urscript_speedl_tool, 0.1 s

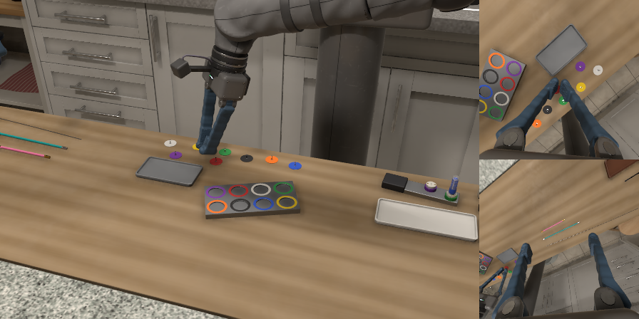R -477 359 906, 0 100 0, -79 0 62, 124. L -69 551 853, -26 96 -10, -37 0 93, 4. Camera 589, -1 56 83, 100 1 0

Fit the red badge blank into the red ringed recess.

speedl(in_tool([0.000, 0.000, 0.000, 0.00, 0.00, 0.00]), a=5) # right
rq_move(0) # right
speedl(in_tool([-0.012, -0.004, 0.005, 0.03, 0.03, -0.07]), a=5) # left
rq_move(240) # left
